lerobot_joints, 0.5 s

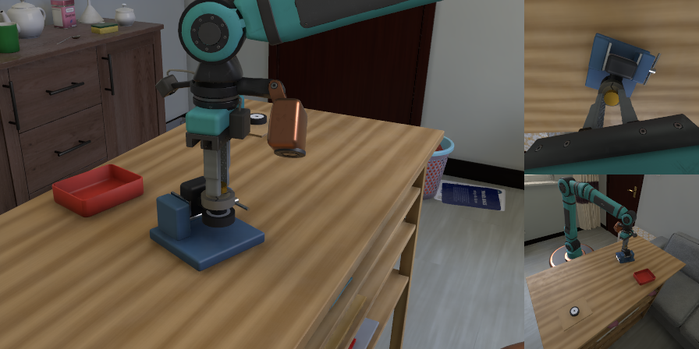R joints -10 5 101 0 73 -168, 694 117 891, 0 0 -100, -3 -100 0, 25. Camera 436 847 1246, 23 -88 -40, -97 -26 1
{"j1.pos": -10.5, "j2.pos": 5.4, "j3.pos": 100.9, "j4.pos": 0.0, "j5.pos": 73.3, "j6.pos": -167.7, "grip.pos": 22}

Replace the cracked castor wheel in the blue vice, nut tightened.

{"j1.pos": -10.5, "j2.pos": 5.4, "j3.pos": 100.9, "j4.pos": -0.1, "j5.pos": 73.4, "j6.pos": -144.3, "grip.pos": 36}
